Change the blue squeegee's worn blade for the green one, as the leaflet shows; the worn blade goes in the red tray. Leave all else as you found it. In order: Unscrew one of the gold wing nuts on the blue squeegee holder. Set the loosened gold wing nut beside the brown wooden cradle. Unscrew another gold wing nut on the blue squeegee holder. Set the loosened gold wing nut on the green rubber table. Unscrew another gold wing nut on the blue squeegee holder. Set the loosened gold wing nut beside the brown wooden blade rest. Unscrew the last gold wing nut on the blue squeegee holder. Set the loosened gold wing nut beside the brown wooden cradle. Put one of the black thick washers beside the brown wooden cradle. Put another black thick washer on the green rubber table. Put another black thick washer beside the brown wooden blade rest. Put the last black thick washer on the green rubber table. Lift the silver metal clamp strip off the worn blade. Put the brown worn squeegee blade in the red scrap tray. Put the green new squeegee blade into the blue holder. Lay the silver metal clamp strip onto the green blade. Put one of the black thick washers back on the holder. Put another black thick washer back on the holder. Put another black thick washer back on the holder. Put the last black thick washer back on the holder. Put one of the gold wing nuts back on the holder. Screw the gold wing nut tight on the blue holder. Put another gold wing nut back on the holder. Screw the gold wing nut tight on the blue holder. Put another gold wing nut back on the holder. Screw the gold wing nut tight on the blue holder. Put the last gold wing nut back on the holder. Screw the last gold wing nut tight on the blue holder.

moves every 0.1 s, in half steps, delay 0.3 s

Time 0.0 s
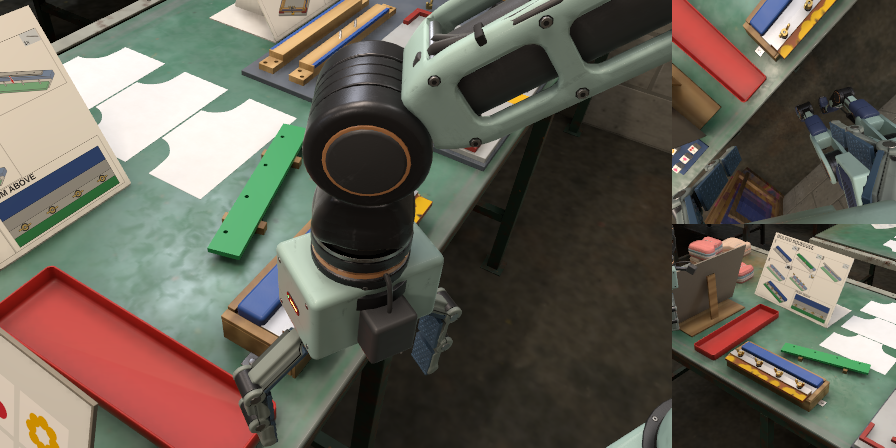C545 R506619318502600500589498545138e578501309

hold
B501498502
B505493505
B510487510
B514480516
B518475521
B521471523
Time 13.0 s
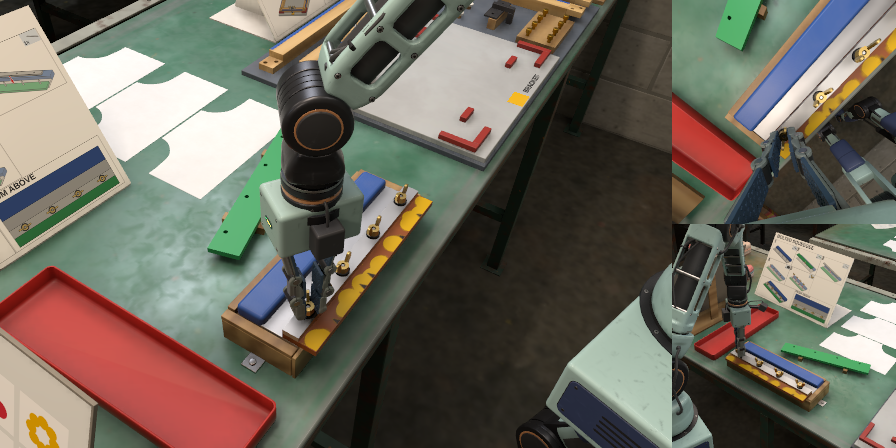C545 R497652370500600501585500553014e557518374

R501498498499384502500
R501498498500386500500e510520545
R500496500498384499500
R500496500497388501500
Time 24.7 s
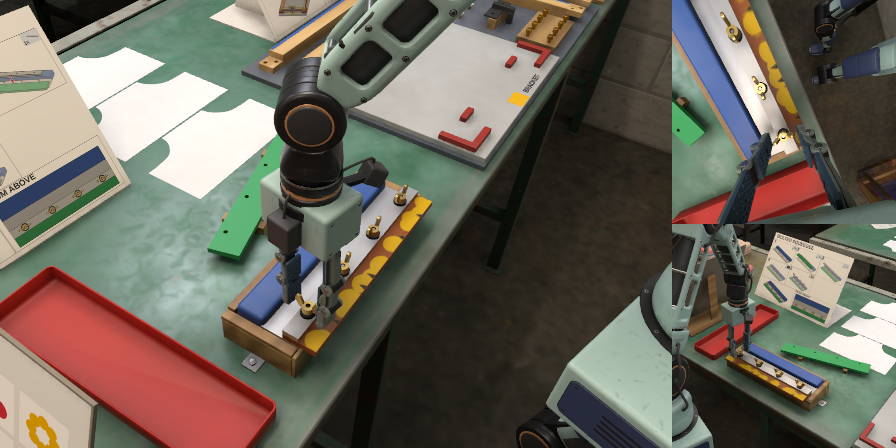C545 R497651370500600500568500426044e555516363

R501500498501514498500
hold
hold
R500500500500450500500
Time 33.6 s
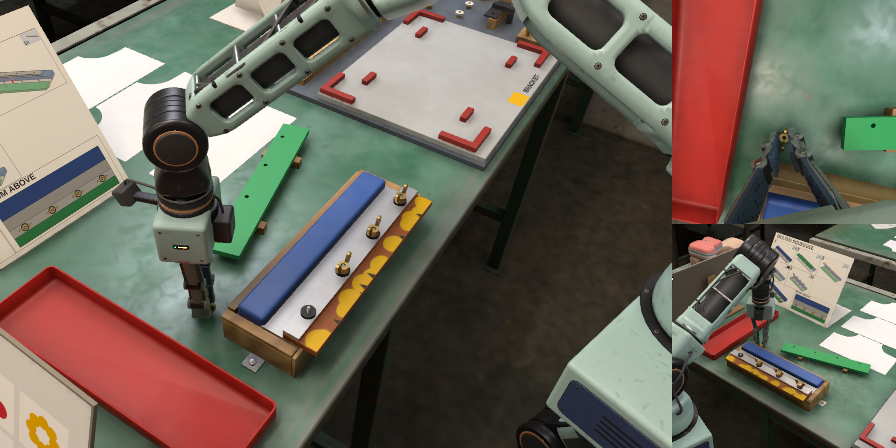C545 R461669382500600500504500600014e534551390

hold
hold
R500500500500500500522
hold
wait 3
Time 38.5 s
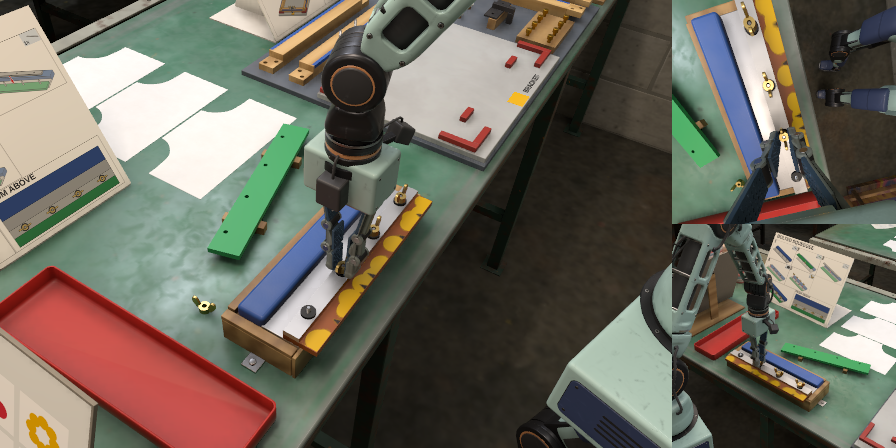C545 R508652388500600500585500447015e562514373

R500500500499406502500
R500500500500390500500
R500500500500388500500
R500500500500390500500e516508536
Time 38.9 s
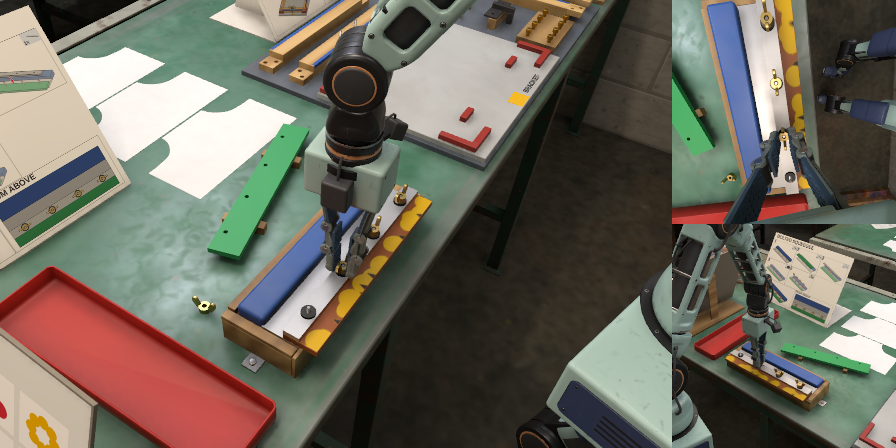C545 R508652388500600500595500468015e563514374

R500500500500388500500
R500498500497390501500
R500498500498390499500
R500498500500388500500
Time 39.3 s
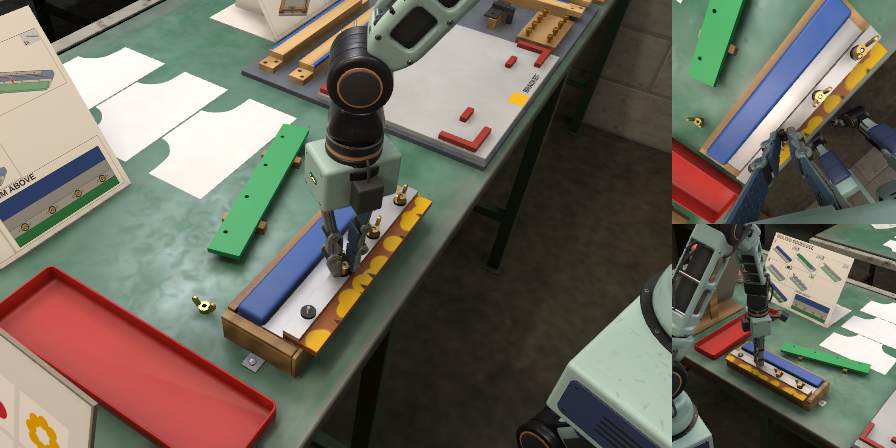C545 R508652388500600501587500550014e565516381

R500498500499388502500e518516541
R500498500499392502500
R500498500500392500500
R500498500498388499500
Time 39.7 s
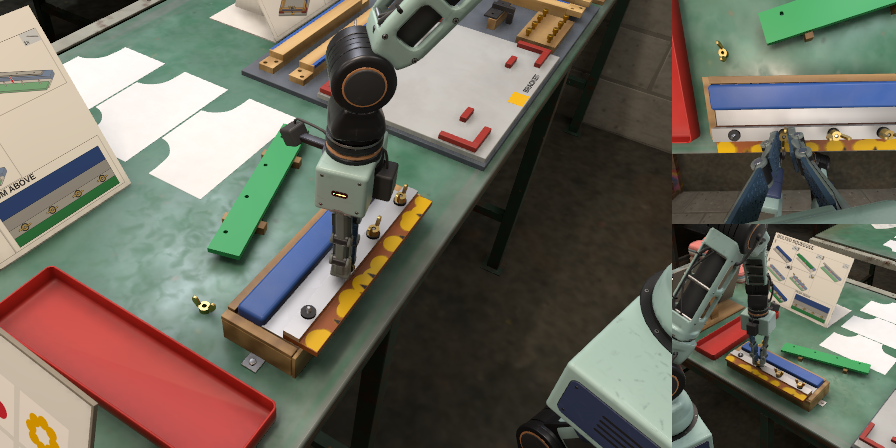C545 R508652388500600501520499598014e568518388

R500498500498388499500e519528546
R500498500499392502500
R500498500499392502500
R500498500500390500500
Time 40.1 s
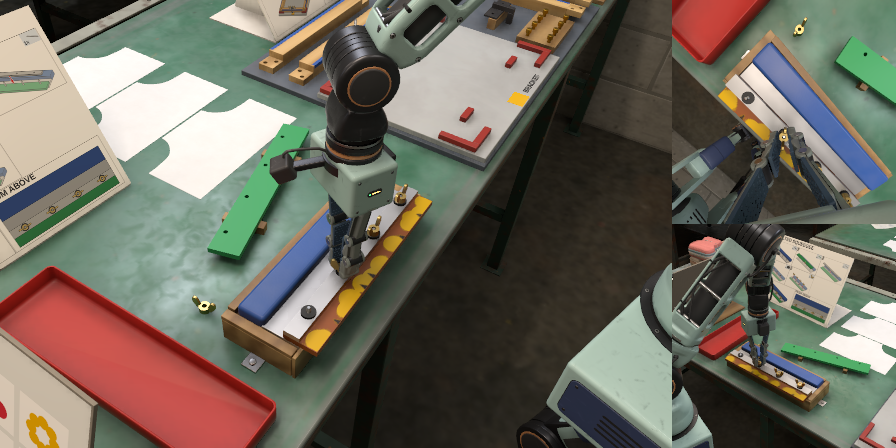C545 R508652388500600500440500580014e572522397

R500498500500388500500e517536543
R500498500498390499500
R500498500498388499500
R500498500497390501500
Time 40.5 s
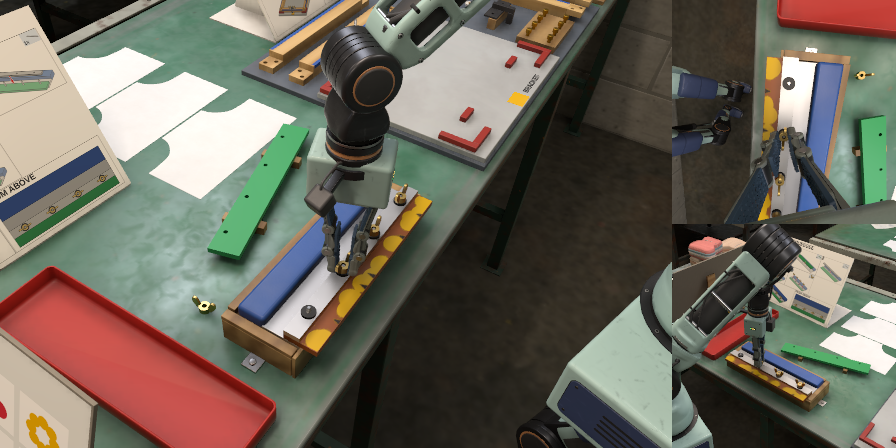C545 R508652388500600501400500510014e575528405

R500498500499390502500
R500498500499390502500e513538533
R500498500500400500530
R500498500500442500500
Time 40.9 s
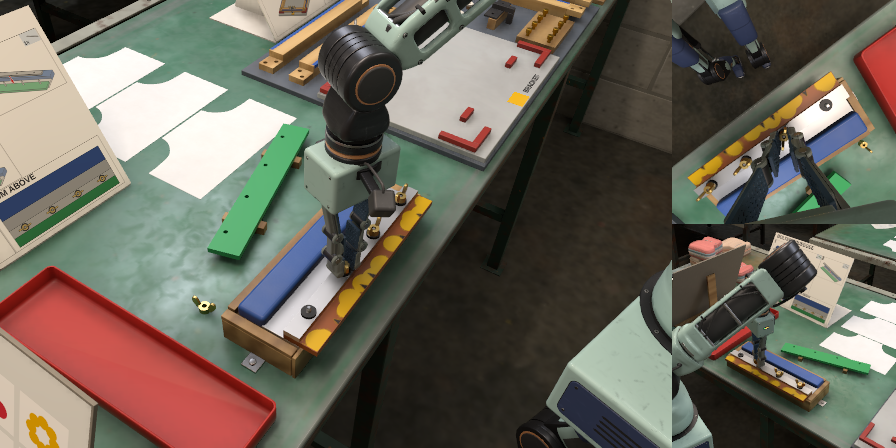C545 R508652388500600500427500431014e578536414

R500498500498494499500
R501500498498552499500
R501502498500596500500e494472478
R501500498500614500500
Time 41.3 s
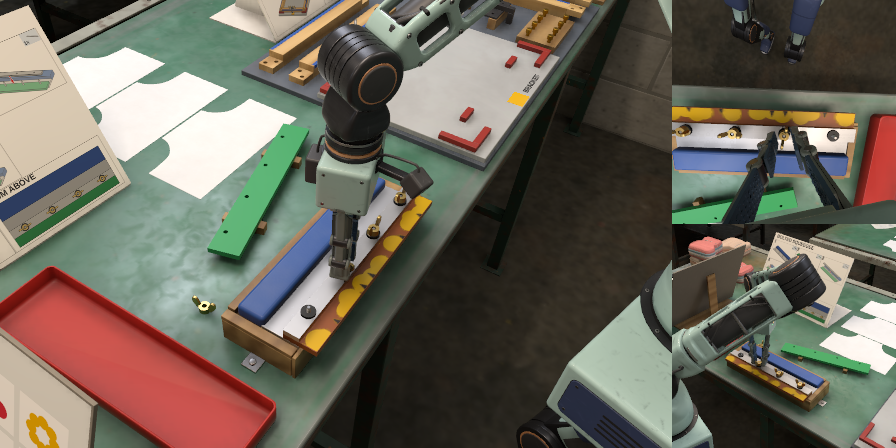C545 R508652388500600501475501403030e580542419

R500500500500616500500
R500500500500616500500e489462463
R500500500500618500500
R500500500500618500500
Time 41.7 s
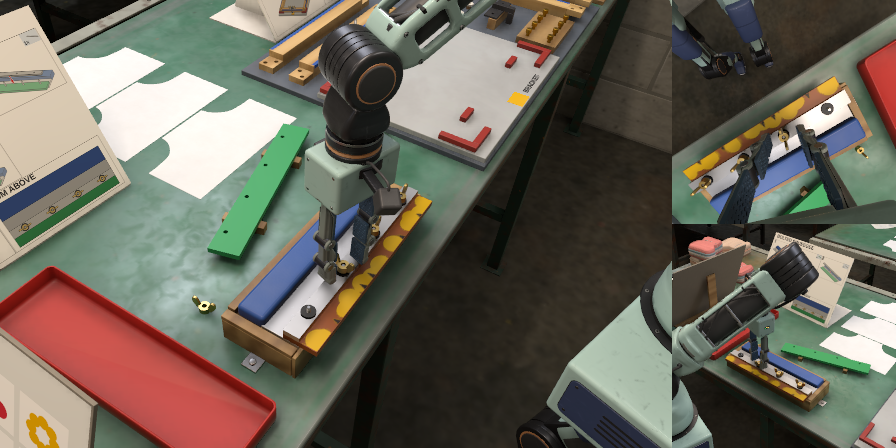C545 R508652388500600500418500442044e579537415

R500500500501618498500e485468462
R500500500501618498500
R500500500500614500500
R500498500500618500500
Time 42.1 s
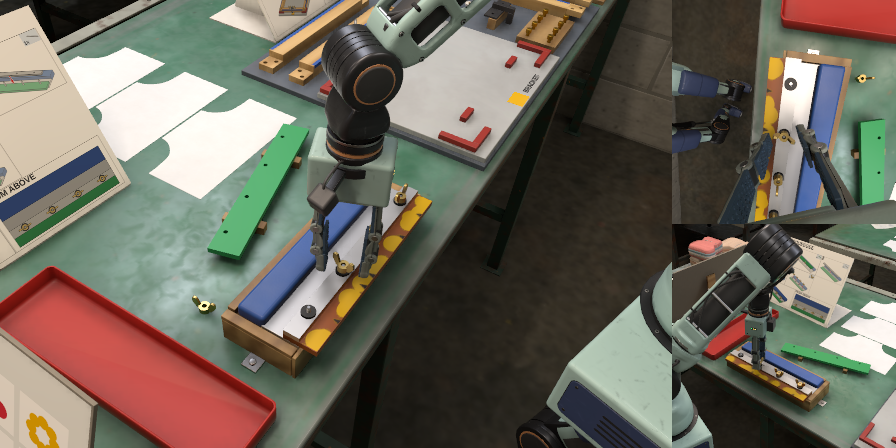C545 R508652388500600500404500528044e576528406

R500498500501618498500e485478462
R500500500501616498500
R500500500500614500500
R500500500500616500500
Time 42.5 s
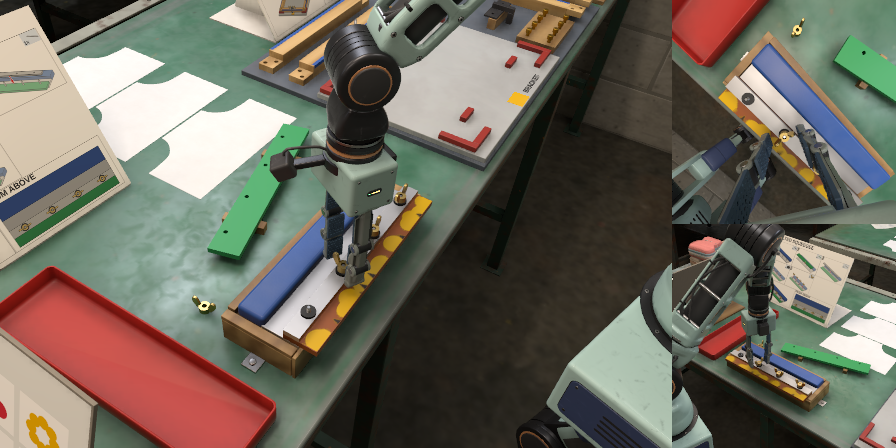C545 R508652388500600500462500592044e572522397

R500500500500618500500
R500500500501614498500
R500500500501618498500e485490466
R500500500500618500500
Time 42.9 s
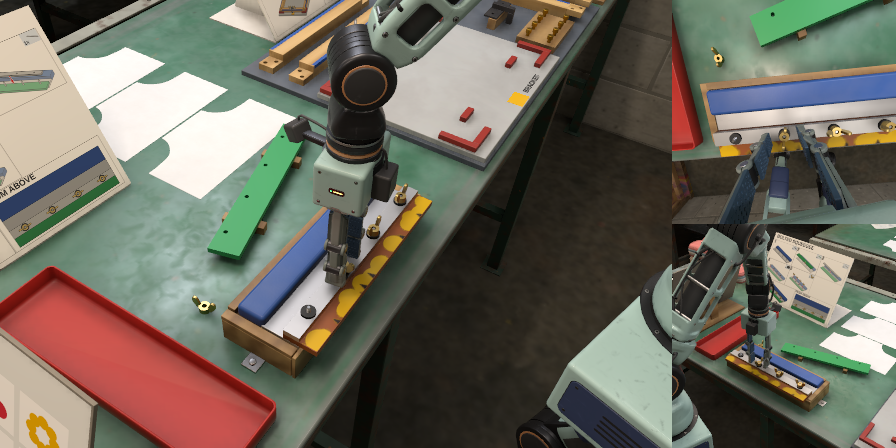C545 R508652388500600500547500588044e569518388

R500500500500616500500
R501500498501616498500
R500500500501614498500
R500500500502614501500e489494474
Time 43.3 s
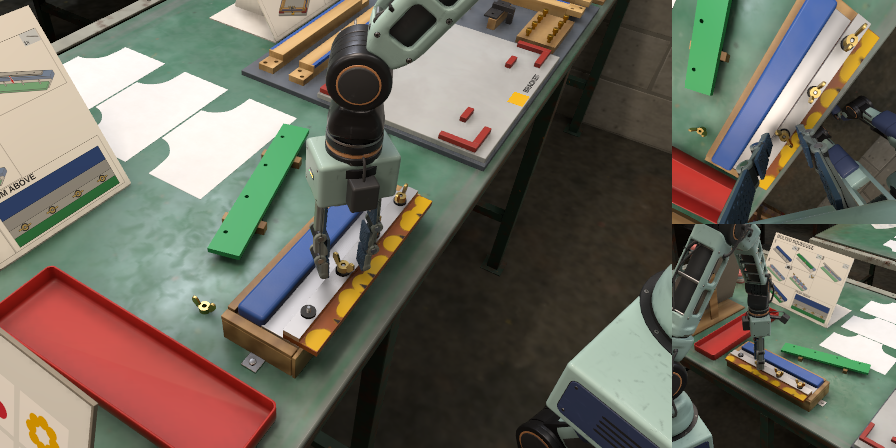C545 R508652388500600500598500518044e565516380

R500500500502616501500
R500500500501616498500
R500500500501614498460
R500498500500604500460
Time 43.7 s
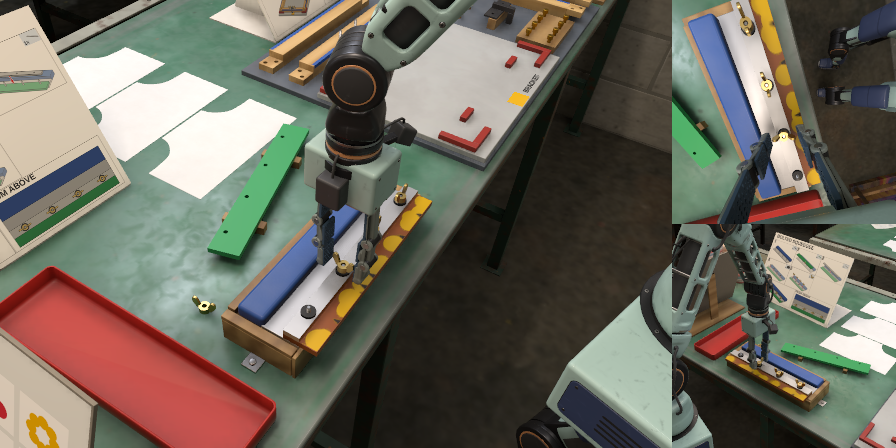C545 R508652388500600500576500436044e562514373

R500498500500582500460
R500500500500548500463
R501502498500516500500
hold
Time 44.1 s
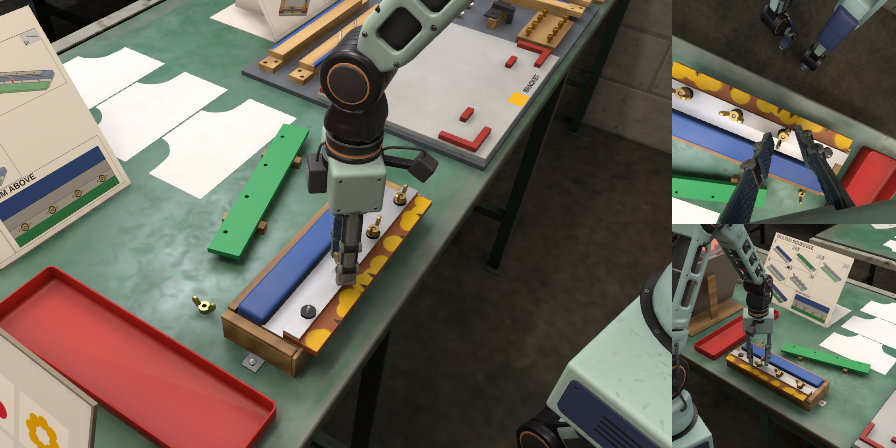C545 R508652388500600500505500400032e559513367

hold
hold
hold
R501500498500450500500
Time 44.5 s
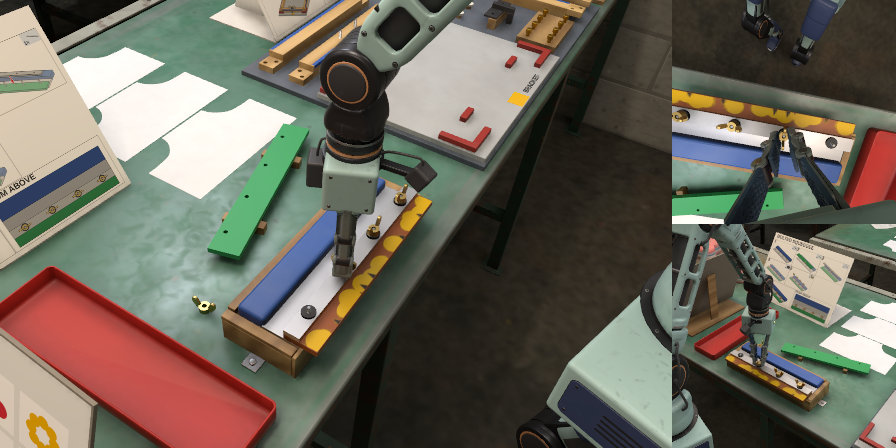C545 R508652388500600500491500400014e559513365

R501500498500402500500
R500500500500386500500
R500500500500382500500
R500500500500384500500
R500500500500384500500
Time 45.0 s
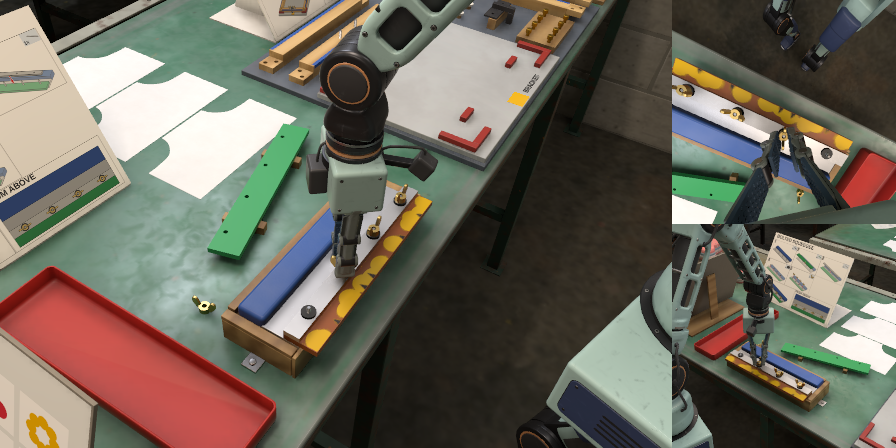C545 R508652388500600500527500404014e560513367

R500500500499384502500
R500500500499386502500e518506537
R499500502500384500500
R499500502500386500500
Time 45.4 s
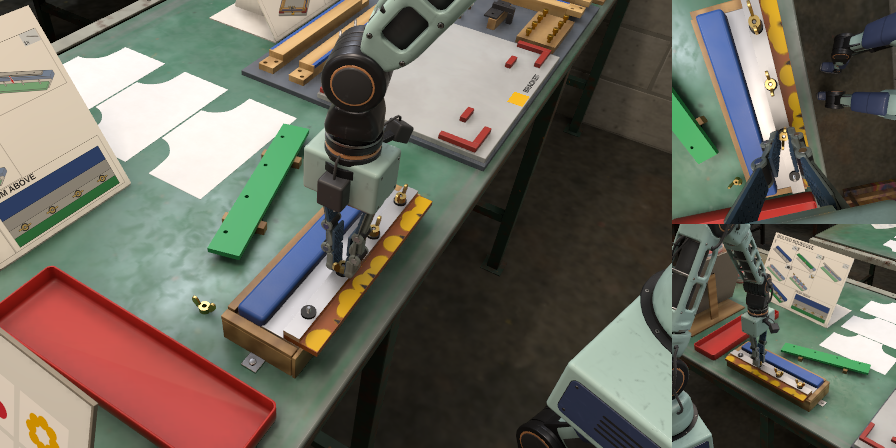C545 R508652387500600501592500460014e562514373

R499500502497386501500
R499500502498384499500
R497500501500384500500e516514541
R497500501499386502500
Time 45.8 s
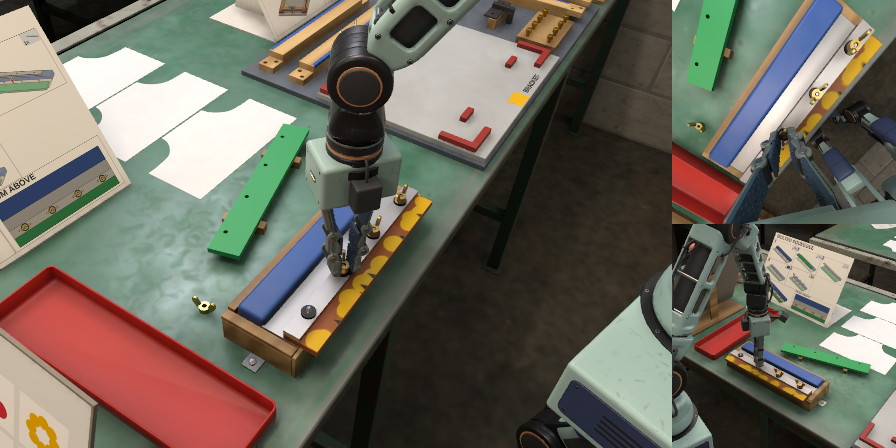C545 R508652387500600501590500544014e565515380

R497500501499384502500
R498500499499384502500
R500500500499386502500
R500500500498386499500e519524546
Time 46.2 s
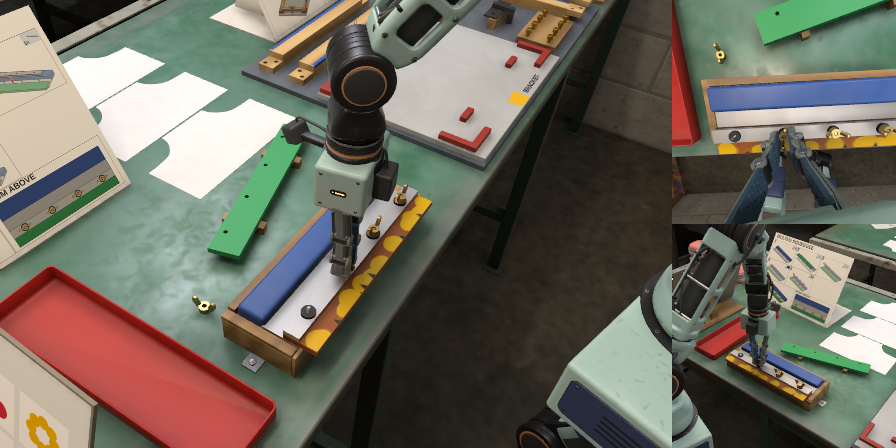C545 R508652388500600500523500597014e569518389

R500500500498386499500
R501500498497384501500
R501500498497386501500
R501498498500384500500e519536546
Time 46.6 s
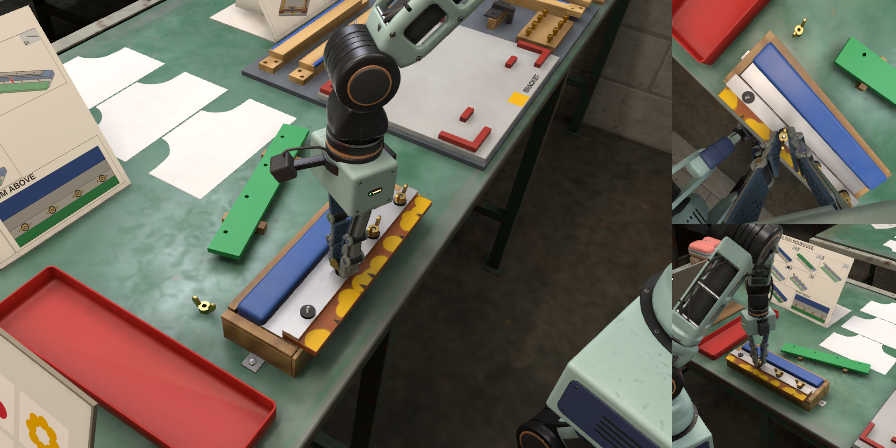C545 R508652388500600500440500580014e572522397

R501498498500384500500
R500498500498384499500
R500498500498384499500
R500498500497384501500
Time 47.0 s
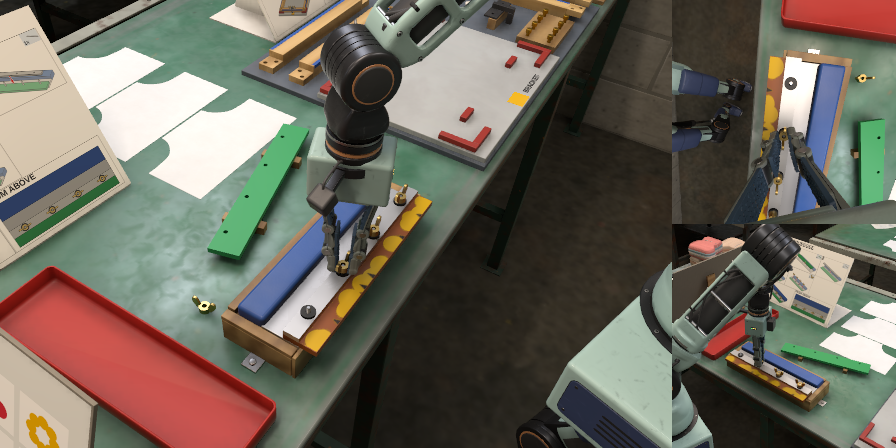C545 R508652388500600501400500505014e576529406

R500498500497384501500
R500498500499392502530e513540533
R500498500500436500500
R500500500498494499500
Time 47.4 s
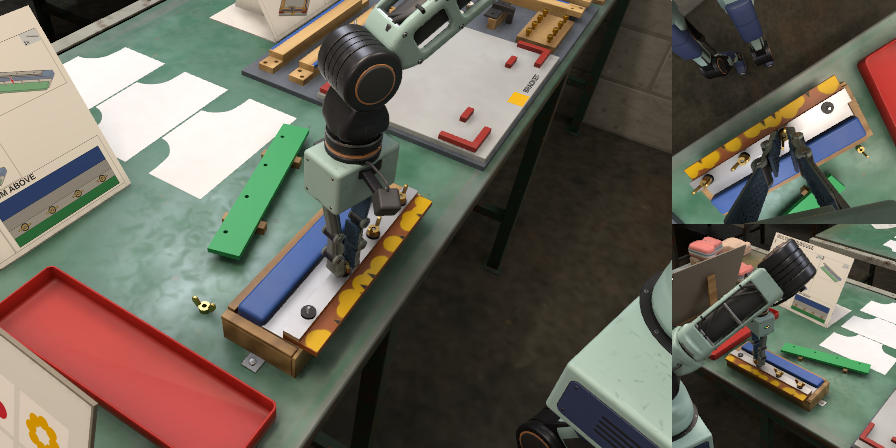C545 R508652388500600500432500427014e579537414

R501502498498552499500
R503500499500596500500
R501500498500614500500e491462468
R498500499500616500500
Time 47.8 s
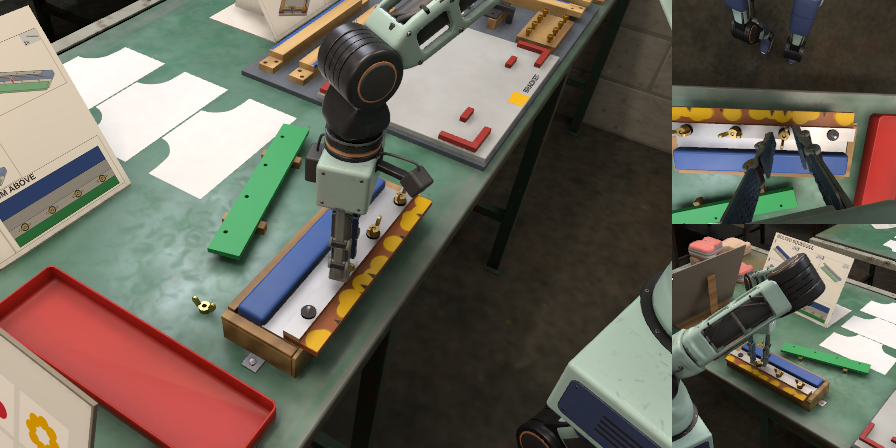C545 R508651388500600500473500404038e580542419

R499500502500618500500
R500500500500616500500e487466463
R501500498501616498500
R500500500501616498500
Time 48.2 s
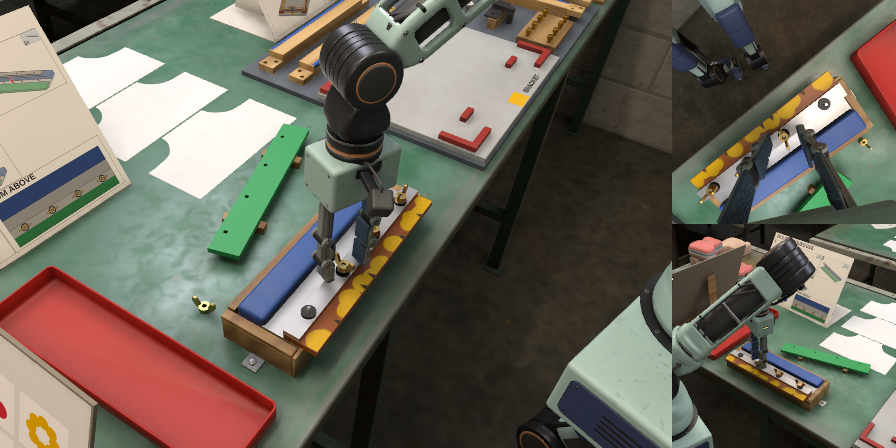C545 R508652388500600500412500452044e578534412

R498498499500618500500e486470460
R500500500500618500500
R502500501500614500500
R500500500500614500500
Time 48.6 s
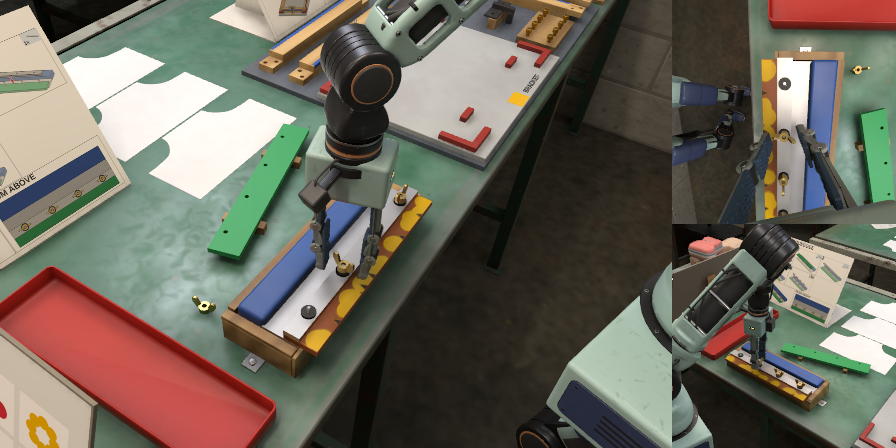C545 R508652388500600500407500538044e574526403

R500500500501614498500e484482464
R500500500501616498500
R500500500500618500500
R501498498500618500500
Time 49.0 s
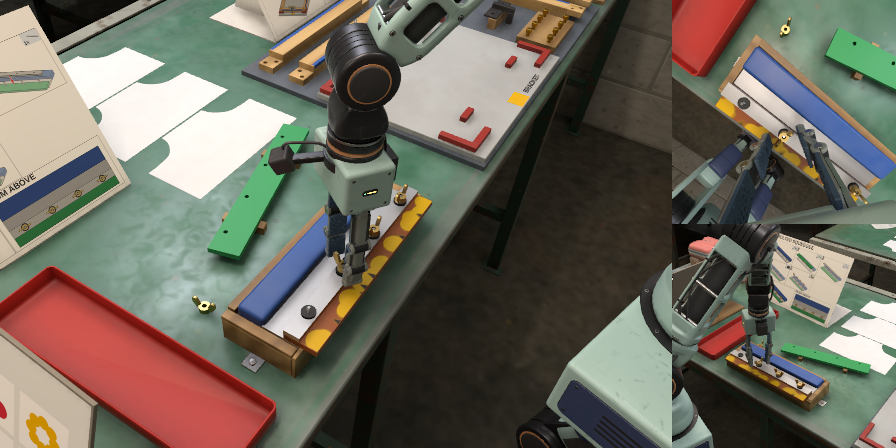C545 R508652388499600500461500592044e571520393

R500500500500616500500
R500500500501618498500e485492468
R500500500501614498500
R500500500500616500500
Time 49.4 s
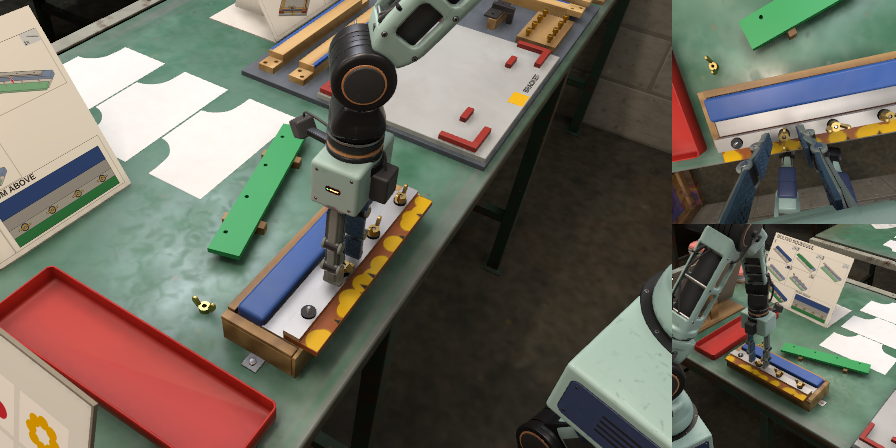C545 R508652388500600500556500583044e568517385

R500500500500616500500
R500500500500616500500
R498500499501616498500
R500500500501616498500
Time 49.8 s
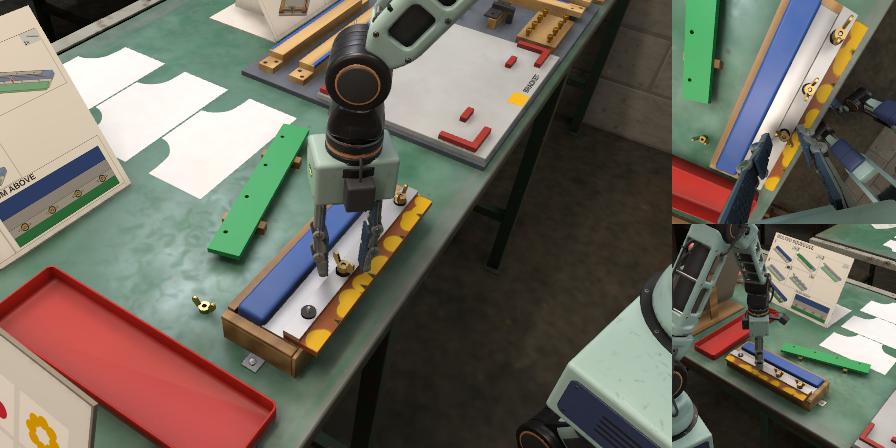C545 R508652388500600500600500508044e564515378

R500500500502616501500e489496474
R500500500502616501460
R500500500501602498460
R500500500501582498460
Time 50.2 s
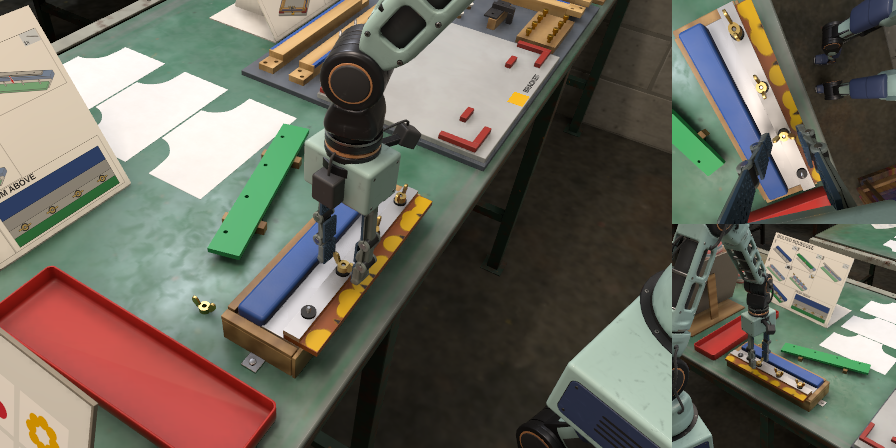C545 R508652388500600500569500428044e561514370

R500500500500548500464
R501500498500516500500
hold
hold
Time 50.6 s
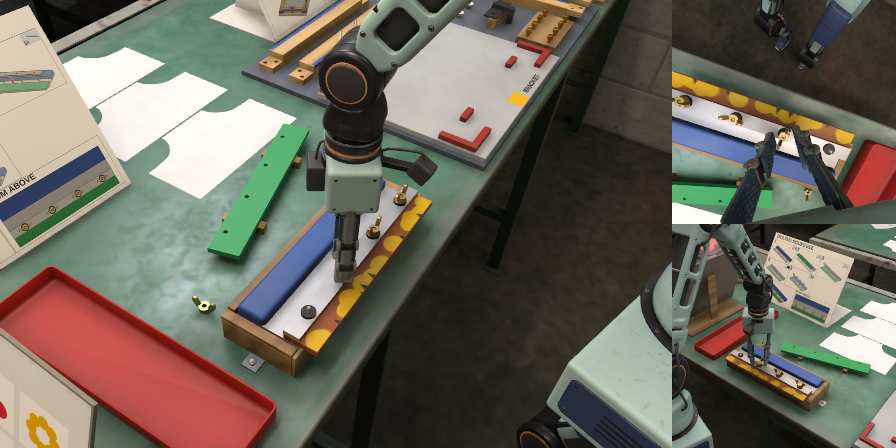C545 R508652388500600500498500400025e558513365

hold
hold
R503498499500450500500
R503498499500402500500
R502498501500384500500
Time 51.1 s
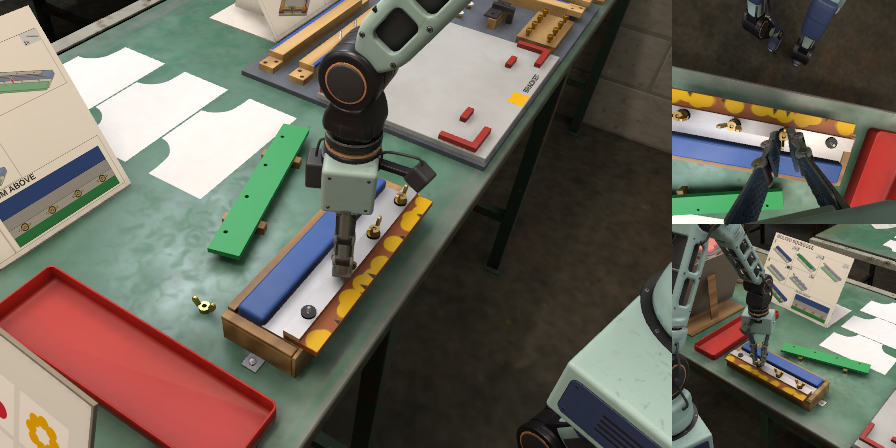C545 R508652388500600500491500400014e558513364

R502498501500386500500e518502535
R502498501499384502500
R501498503497386501500
R499498502498384499500
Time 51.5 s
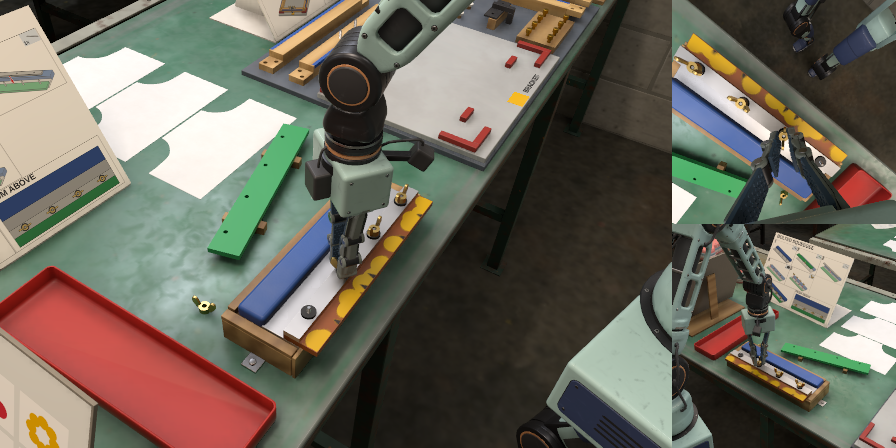C545 R508652387500600501548500412014e560513368

R499498502500386500500
R499498502499384502500
R499498502499384502500
R499498502499386502500e517510539
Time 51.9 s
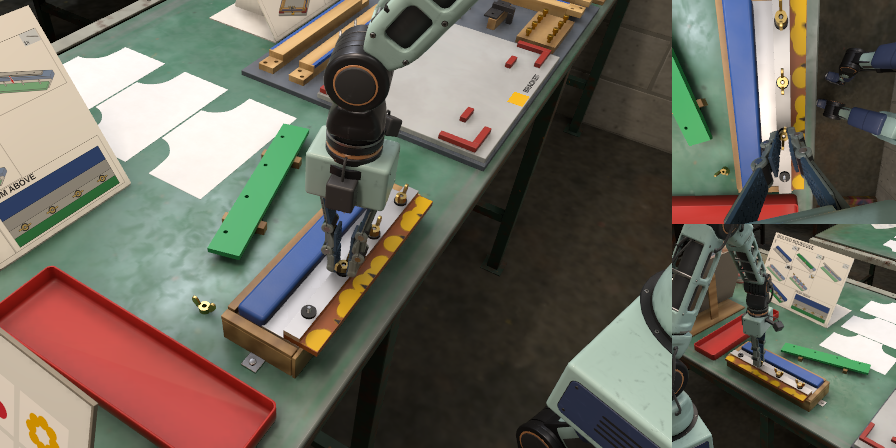C545 R508652387500600500598500480014e563514375

R499498502500386500500
R497498501499386502500
R498498499499384502500
R498498499499386502500e520518542
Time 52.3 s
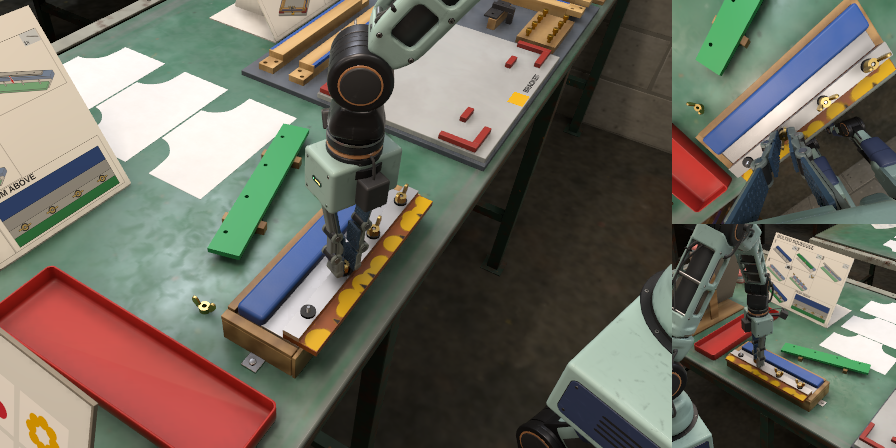C545 R508652388500600500577500563014e566516382

R498498499499386502500
R498498499497384501500
R498498499498386499500
R499498497500384500500
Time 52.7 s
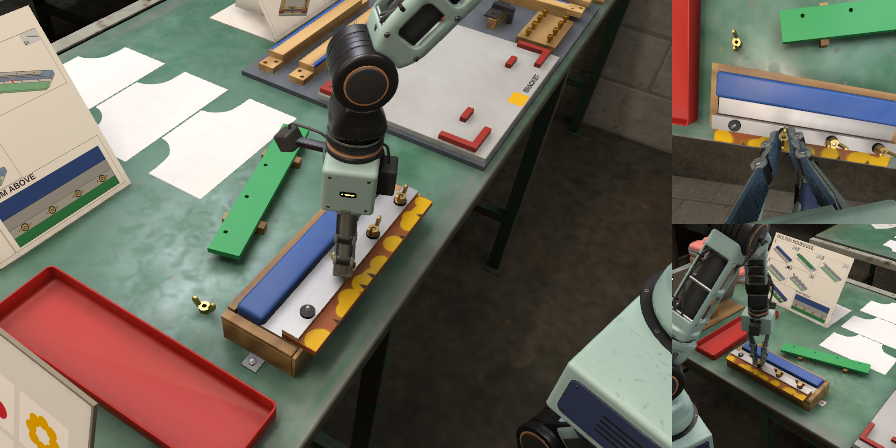C545 R508652388500600500502500600014e570519391

R499498497499386502500e521528545
R501498498497384501500
R500498500497384501500
R500498500498386499500
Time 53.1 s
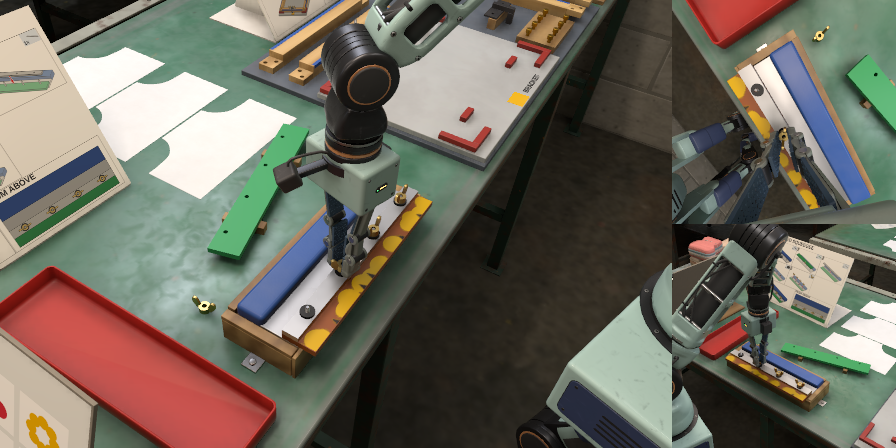C545 R508652388500600501424500565014e573524399

R500498500500384500500
R502498501499384502500e515538538
R502496501498384499500
R502496501498382499500
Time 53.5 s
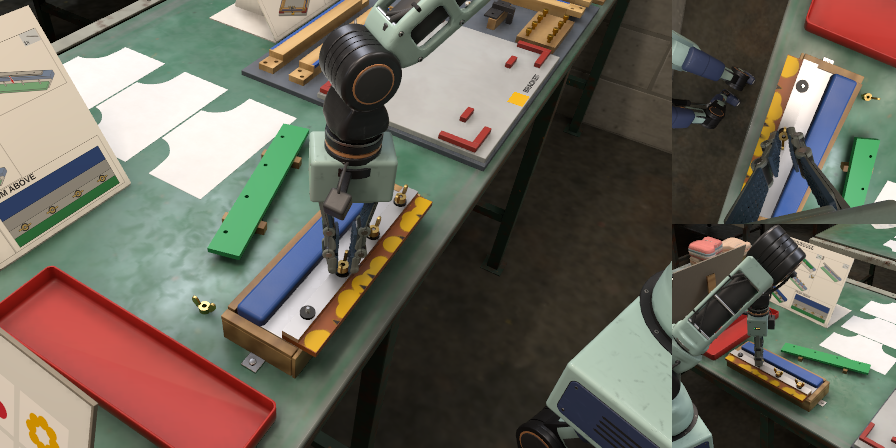C545 R508652388500600500401500483014e576531409

R501498498500392500530e514536531
R501498498499438502500
R500498500498494499500
R502500501500552500500
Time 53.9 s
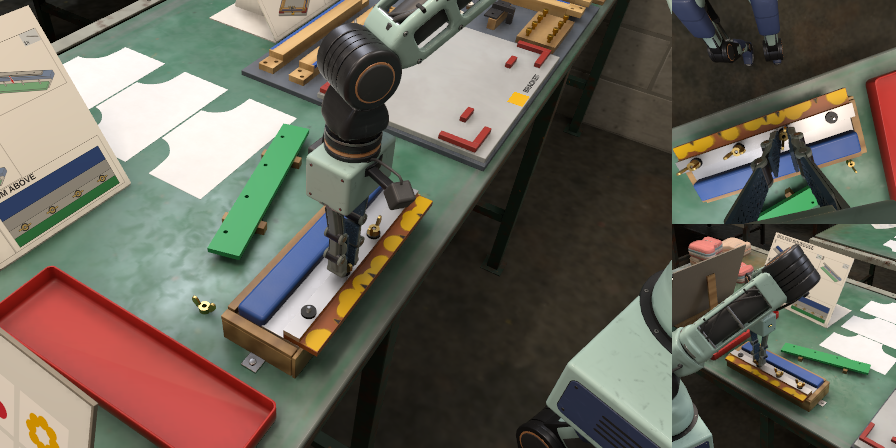C545 R508652388500600500450500413014e579539416

R501500498500596500500
R501500498500614500500e490466470
R498500499500616500500
R500500500500616500500
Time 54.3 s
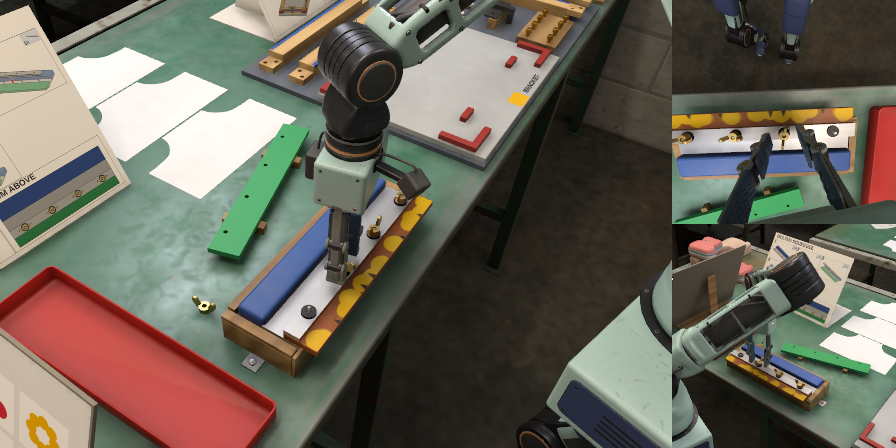C545 R508651388500600500459500409044e580540417

R501500498500616500500
R500500500500618500500e486468464
R500500500500618500500
R500500500500614500500
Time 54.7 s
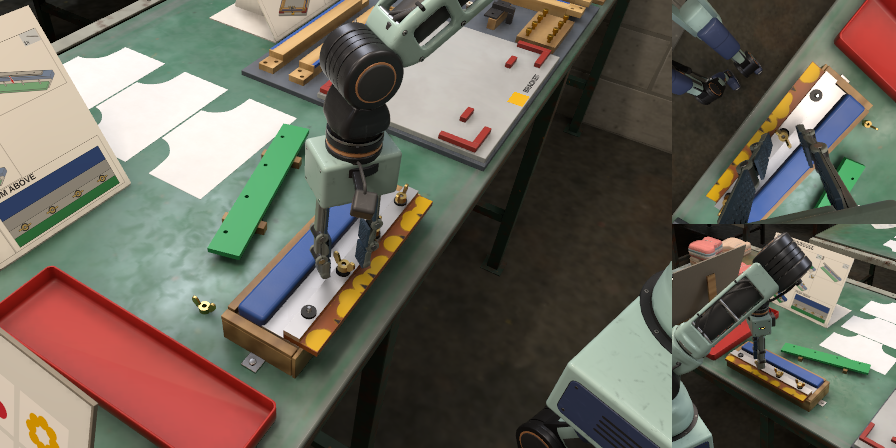C545 R508651388500600500404500472044e577532410

R500500500500618500500
R500500500498616499500
R500500500498618499500e485480462
R500498500501616498500
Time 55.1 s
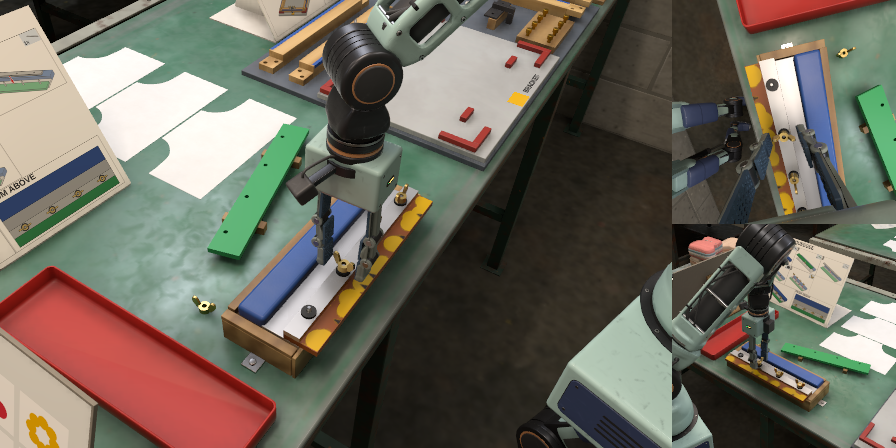C545 R508651388500600500418500558044e574524401

R500498500501616498500
R498500499500618500500
R500500500500614500500e485488466
R500500500501616498500
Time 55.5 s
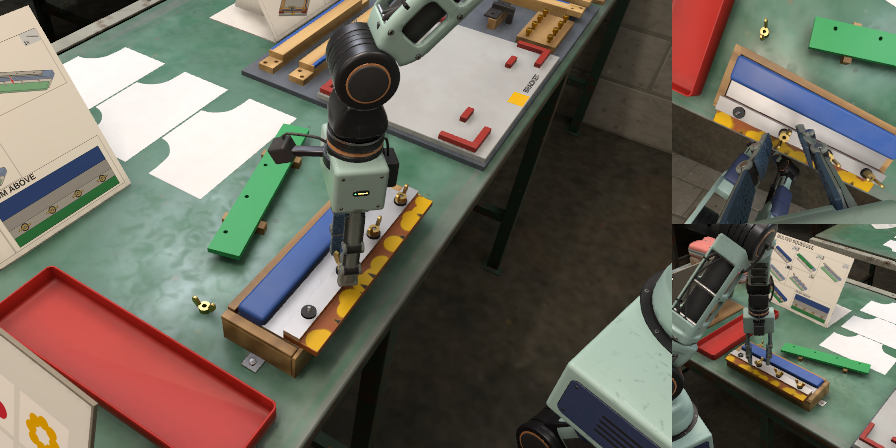C545 R508652388500600500482500598044e571519392

R500500500501616498500
R500500500500616500500
R500500500500616500500
R500500500501616498500e488494471
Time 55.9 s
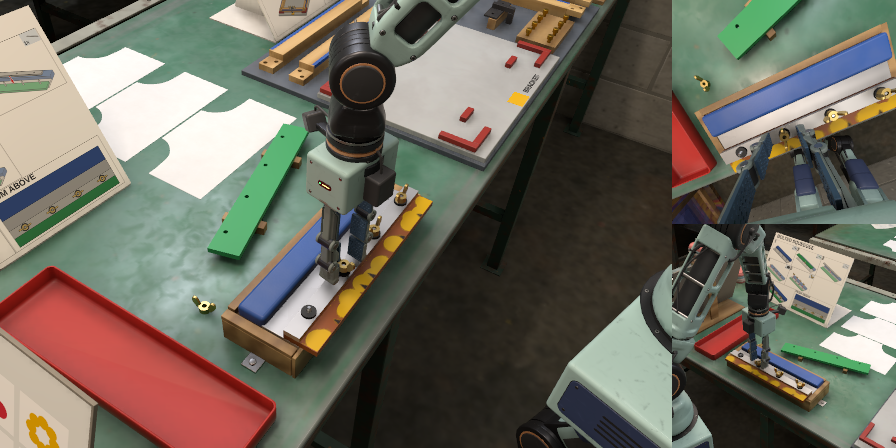C545 R508651388500600500573500568044e567516383

R498500499503616499500
R500500500500616500500
R501500498500614500500
R502500501501616498500
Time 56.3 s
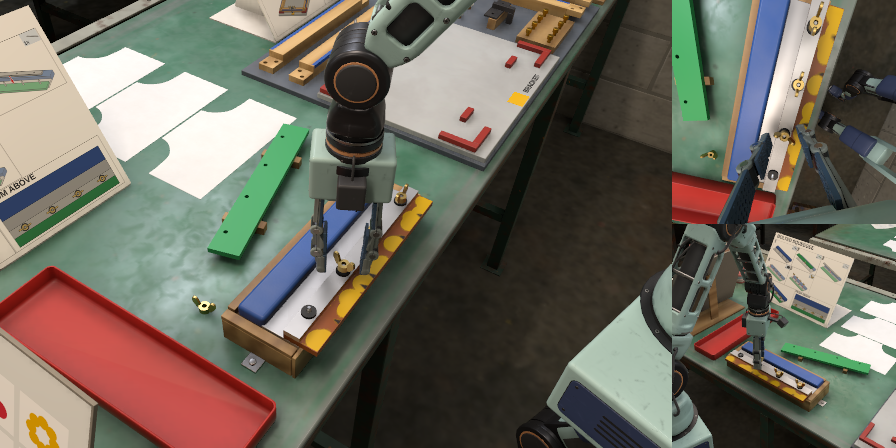C545 R508651388500600500599500486044e564514376

R500500500501614498460
R500500500502604501460e492498477
R500500500502586501460
R500500500500550500464
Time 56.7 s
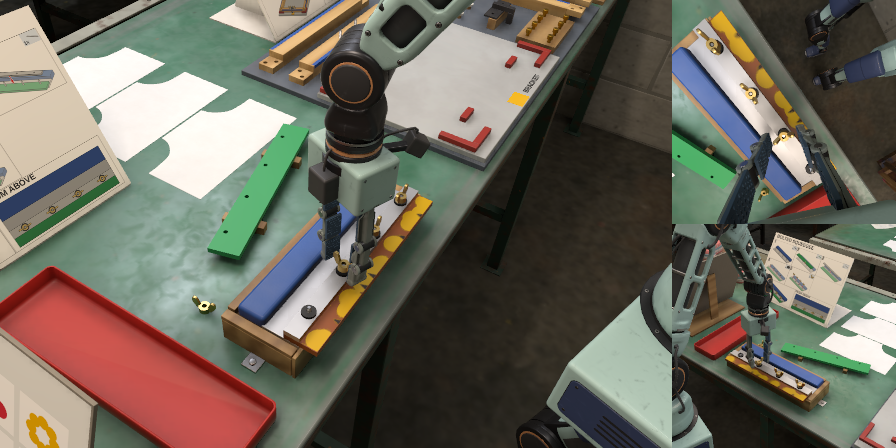C545 R508651388500600500551500414044e561514369

R501500498
hold
hold
hold
